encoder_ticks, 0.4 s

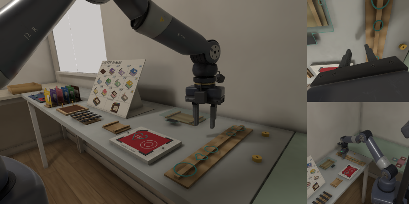R joints 29 59 56 0 65 -26, 574 -284 57, 0 0 -100, -6 -100 0, 42. Torso joints 478. Base. Camera 18 -438 284, 82 51 -25, 51 -86 -6
2377,2714,2687,2046,2793,1757,42,478,0,0,2048

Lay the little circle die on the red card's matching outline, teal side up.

2420,2844,2436,2047,2907,1836,42,478,0,0,2048
